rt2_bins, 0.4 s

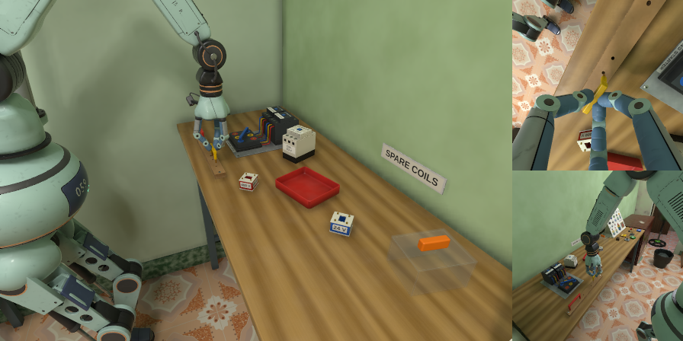R 429 70 71, -6 -2 -100, 98 19 -6, 4, tips 0 -14 146, 5 5 145, -6 6 144. Base. Camera 428 -759 462, 12 85 -51, 98 -17 -5

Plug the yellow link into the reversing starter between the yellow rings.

0 144 150 157 128 129 197 244 128 128 128 128 128 128 128 128 128 128 128 128
